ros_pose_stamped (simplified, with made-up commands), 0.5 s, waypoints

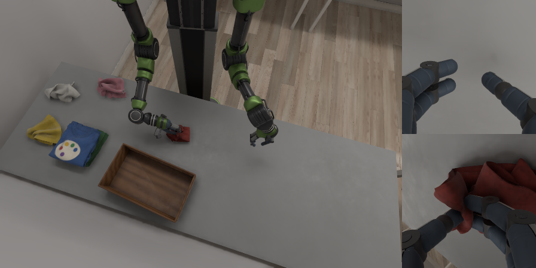R 361 -51 844, 4 61 -79, -5 -79 -62, 0, tips 0 -11 145, 12 3 146, -12 4 146. L 421 378 933, 17 -3 -98, 3 100 -3, 26, tips 0 22 146, 12 -21 147, -12 -21 147. Base. Camera 723 106 1835, -34 -2 -94, -8 100 1
right_pose: {position: {x: 0.3608, y: -0.0515, z: 0.8440}, orientation: {x: -0.945, y: 0.029, z: -0.010, w: 0.325}}
right_gripper: {position: 0.0000}
right_thumb: {thumb_x: 0.0000, thumb_y: -0.0112, thumb_z: 0.1448}
right_index: {index_x: 0.0115, index_y: 0.0035, index_z: 0.1461}
right_middle: {middle_x: -0.0115, middle_y: 0.0044, middle_z: 0.1464}
left_pose: {position: {x: 0.4207, y: 0.3785, z: 0.9331}, orientation: {x: 0.014, y: 0.996, z: -0.015, w: 0.086}}
left_gripper: {position: 0.0264}
left_thumb: {thumb_x: 0.0000, thumb_y: 0.0225, thumb_z: 0.1455}
left_index: {index_x: 0.0115, index_y: -0.0206, index_z: 0.1468}
left_middle: {middle_x: -0.0115, middle_y: -0.0214, middle_z: 0.1466}
base: {forward: 0.0000, left: 0.0000, turn_left: 0.000}

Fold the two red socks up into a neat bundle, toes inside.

right_pose: {position: {x: 0.3620, y: -0.0654, z: 0.8400}, orientation: {x: -0.945, y: 0.029, z: -0.010, w: 0.326}}
right_thumb: {thumb_x: 0.0000, thumb_y: 0.0146, thumb_z: 0.1303}
right_index: {index_x: 0.0115, index_y: -0.0154, index_z: 0.1361}
right_middle: {middle_x: -0.0115, middle_y: -0.0151, middle_z: 0.1359}
left_pose: {position: {x: 0.4206, y: 0.3788, z: 0.9332}, orientation: {x: 0.014, y: 0.996, z: -0.015, w: 0.086}}
left_gripper: {position: 0.0261}
left_thumb: {thumb_x: 0.0000, thumb_y: 0.0230, thumb_z: 0.1458}
left_index: {index_x: 0.0115, index_y: -0.0209, index_z: 0.1469}
left_middle: {middle_x: -0.0115, middle_y: -0.0210, middle_z: 0.1465}
base: {forward: -0.0009, left: 0.0001, turn_left: 0.000}
